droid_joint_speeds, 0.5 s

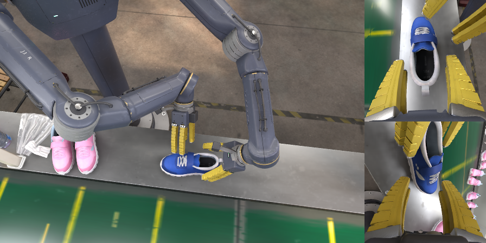R joints 75 -12 -113 84 88 -120 107, 549 133 85, 57 -30 -76, 44 -67 59, 71. L joints 62 28 -73 54 140 -103 109, 638 182 65, -34 -55 -77, -85 52 0, 90. Camera 800 -1 952, -36 19 -91, 46 89 0

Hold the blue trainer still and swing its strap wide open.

[-0.05, 0.04, 0.00, -0.07, -0.12, 0.10, -0.12, 0.36, -0.03, -0.02, 0.00, 0.00, -0.03, 0.03, -0.01, 0.58]
